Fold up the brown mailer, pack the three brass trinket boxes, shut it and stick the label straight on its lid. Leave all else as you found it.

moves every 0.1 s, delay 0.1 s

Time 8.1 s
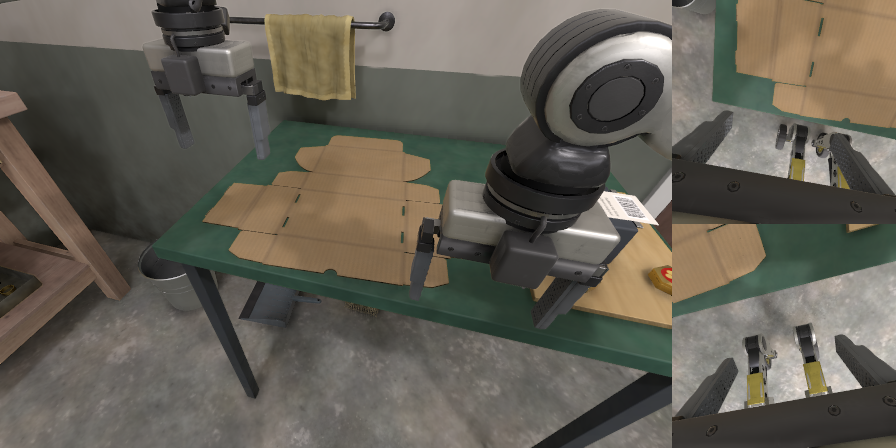C540 R537568296500600500596500473110e604522272 L461550347500600500596500473110e406505302 E516541

hold
R500498500 L500498500
R500493500e500493500 L500493500e500493500
R500485500e500485500 L500485500e500485500
R500479500e500479500 L500479500e500479500
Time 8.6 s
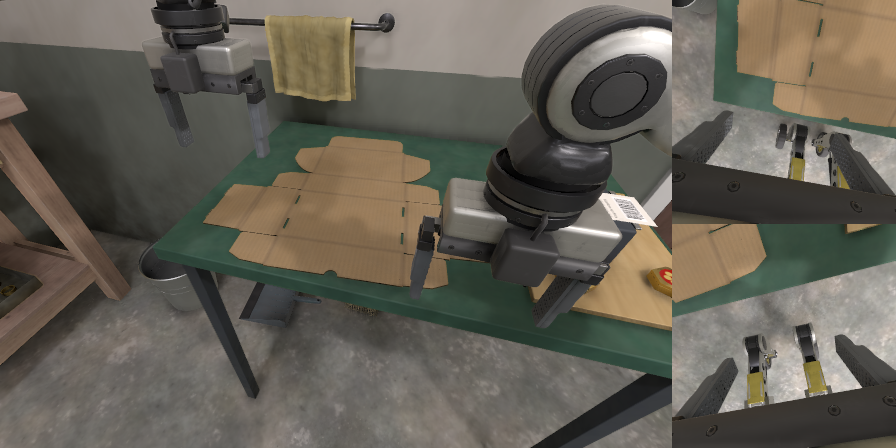C540 R537567296500600500596500473110e604523272 L461549347500600500596500473110e406506302 E516541

R500475500e500477500 L500475500e501477500
R500475500e500477500 L500475500e501478500
R500478500e500479500 L500478500e500480500
R500480500e500480500 L500480500e500480500
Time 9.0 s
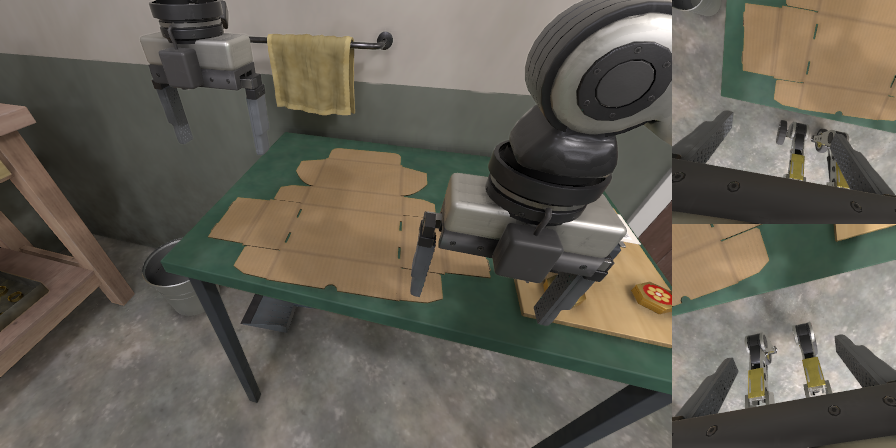C540 R537566296500600500596500473110e604522272 L461548347500600500596500473110e406506302 E516541

R500481500e500480500 L500481500e500480500
R500481500e500480500 L500481500e500480500
R500480500e500480500 L500480500e500480500
R500480500e500480500 L500480500e500480500
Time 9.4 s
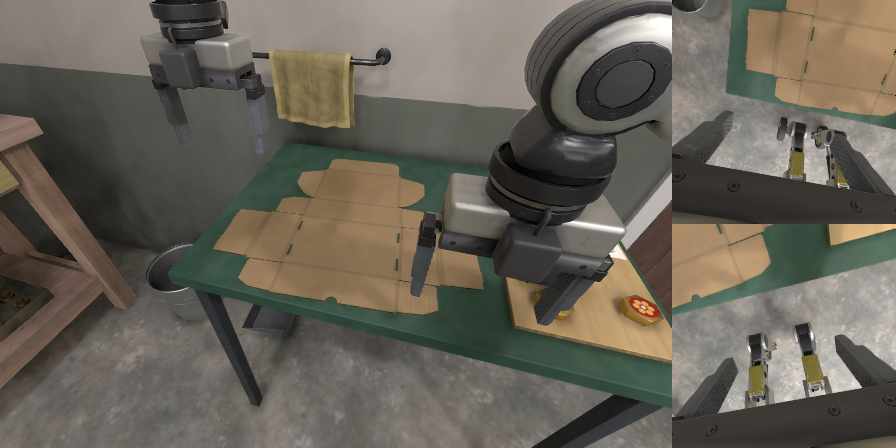C540 R537566296500600500596500473110e604522272 L461548347500600500596500473110e406506302 E516541

R500480500e500480500 L500480500e500480500
R500480500e500481500 L500480500e500480500
R500484500e500482500 L500484500e499481500
R500490500e501486500 L500490500e499485500
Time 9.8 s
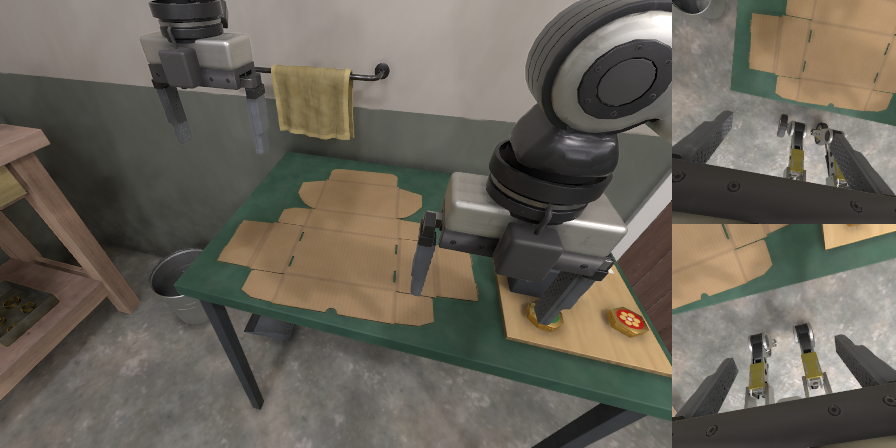C540 R537566296500600500596500473110e604522272 L461548347500600500596500473110e406506302 E516541

hold
hold
hold
hold
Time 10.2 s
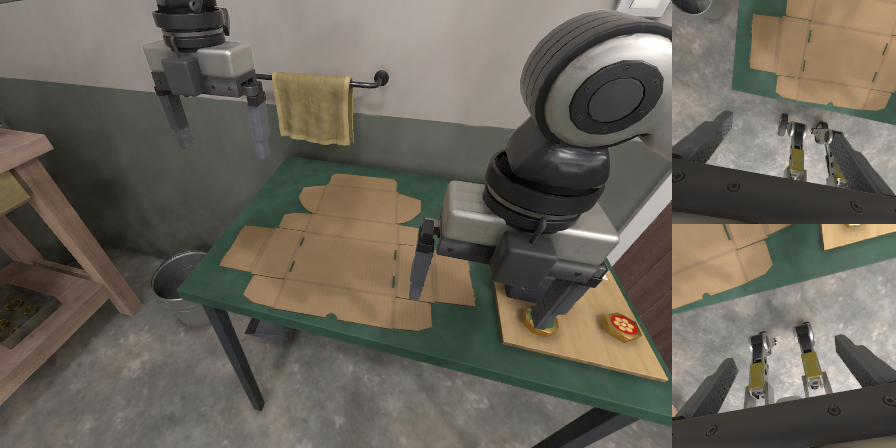C540 R537568296500600500596500473110e604522272 L461550347500600500596500473110e406505302 E516541

hold
B500500503
B502500514
B504500530
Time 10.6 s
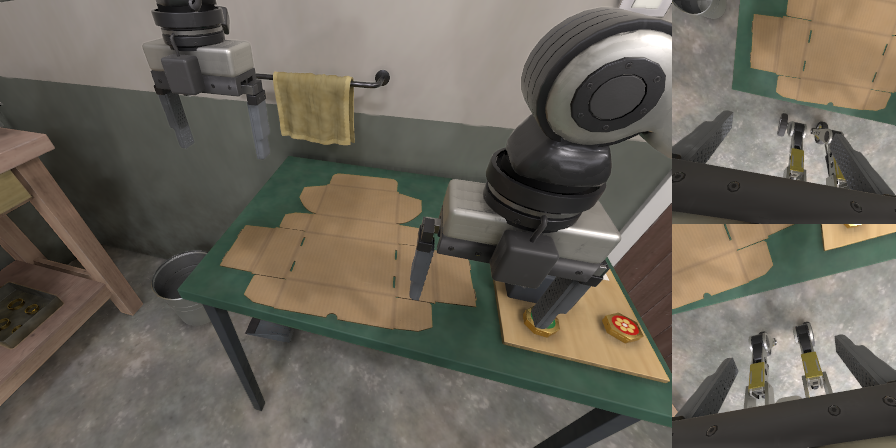C540 R537567296500600500596500473110e604522272 L461550347500600500596500473110e406505302 E516541

R499500501 L499500500 B505500547
L498500500 B506500558
B507501564
B508501564
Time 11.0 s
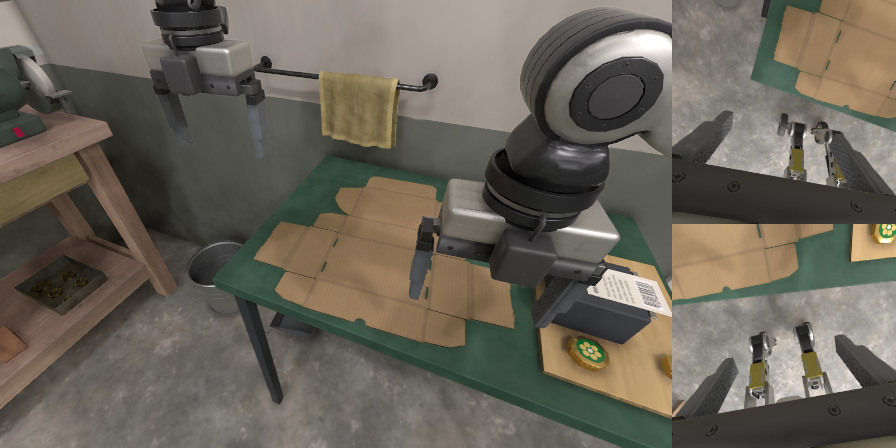C540 R537567296500600500596500473110e605522269 L461550347500600500596500473110e408505304 E516541

B507500558
B505500546
B503500530
B503500513
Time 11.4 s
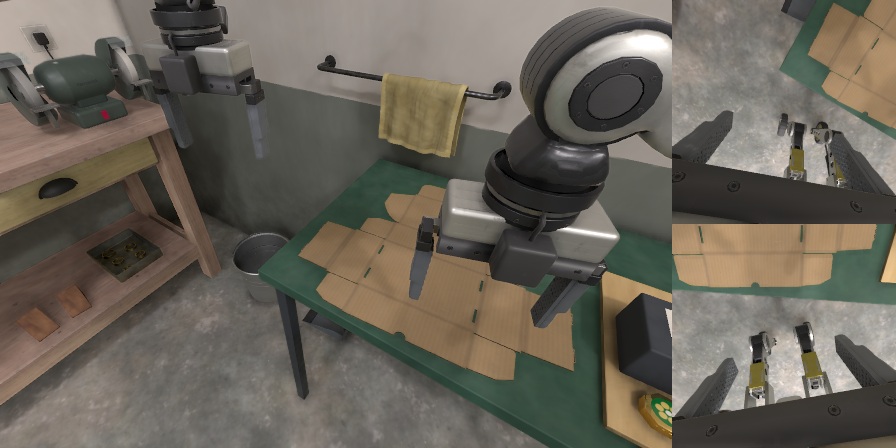C540 R537568296500600500596500473110e605522271 L461550347500600500596500473110e407505303 E516541

L502500500 B510500502
R501500500 B524500498
B539500498
B547500499
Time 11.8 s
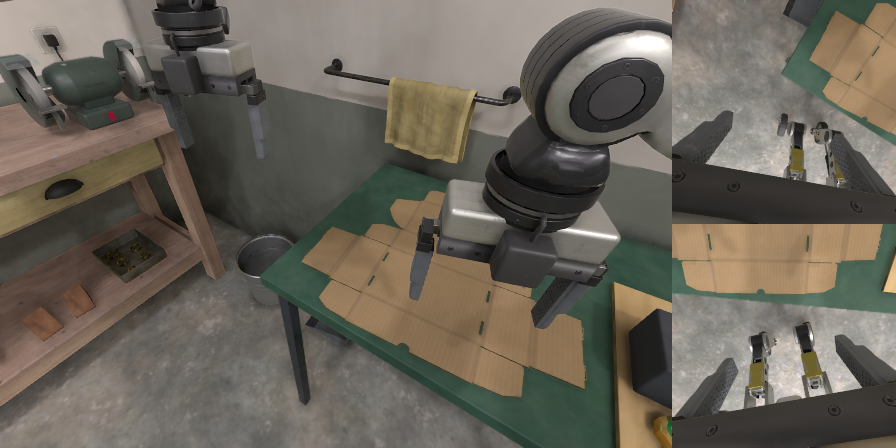C540 R537567296500600500596500473110e604522271 L461549347500600500596500473110e406505300 E516541

B546500500
B536500500
B519500500
hold
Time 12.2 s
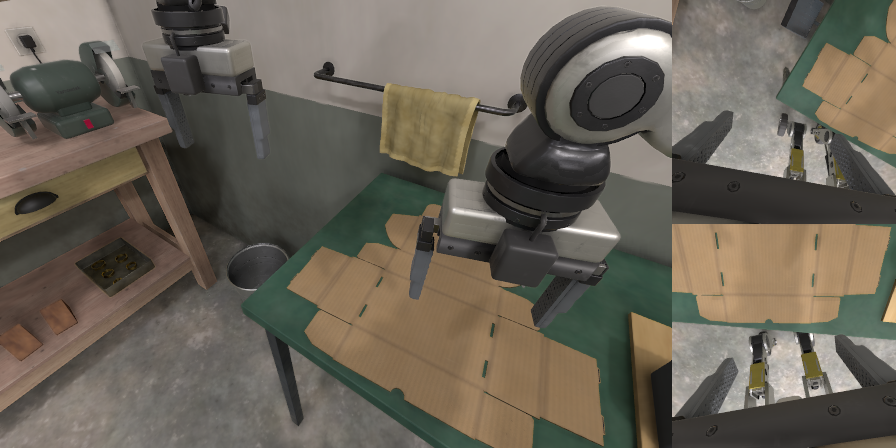C541 R537568296500600500596500473110e604521270 L461550347500600500596500473110e406505300 E516541

hold
hold
hold
hold
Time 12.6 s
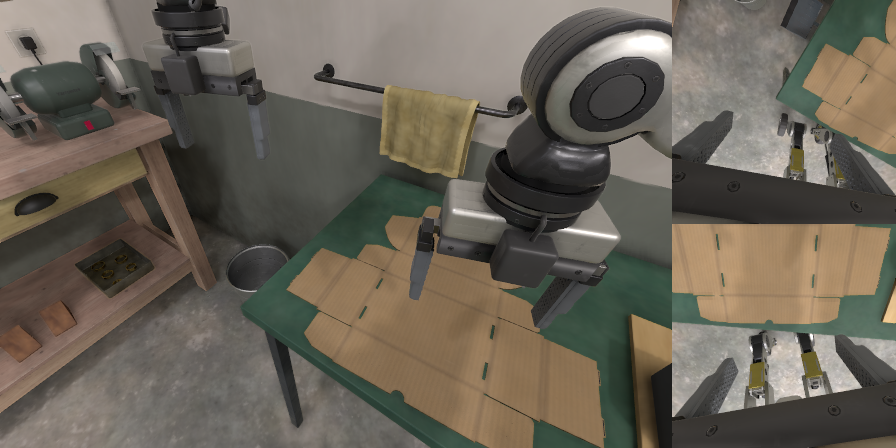C540 R537567296500600500596500473110e604522272 L461550347500600500596500473110e406505302 E516541

hold
B500500498
B502500488
B506500471
L502500501 B509500454
